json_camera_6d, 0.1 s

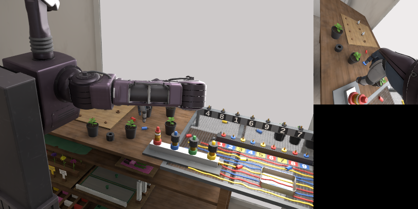R -65 52 1237, -5 89 46, -34 -45 83, 30, tips 13 10 105, 12 69 106, 5 37 62, -8 34 56, -18 33 50. Base. Camera 773, 5 -89 -45
{"arm": {"position": [-0.065, 0.052, 1.237], "rotation": [-0.939, 0.111, -0.325, -0.339, -0.445, 0.829], "gripper": 0.030, "thumb": [0.013, 0.010, 0.105], "index": [0.012, 0.069, 0.106], "middle": [0.005, 0.037, 0.062], "ring": [-0.008, 0.034, 0.056], "little": [-0.018, 0.033, 0.050]}, "base": [0.000, 0.000, 0.000]}

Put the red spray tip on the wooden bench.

{"arm": {"position": [-0.015, 0.063, 1.222], "rotation": [-0.942, 0.110, -0.317, -0.332, -0.439, 0.835], "gripper": 0.030, "thumb": [0.012, 0.009, 0.105], "index": [0.012, 0.069, 0.106], "middle": [0.005, 0.037, 0.062], "ring": [-0.008, 0.034, 0.056], "little": [-0.018, 0.033, 0.050]}, "base": [0.000, 0.000, 0.000]}
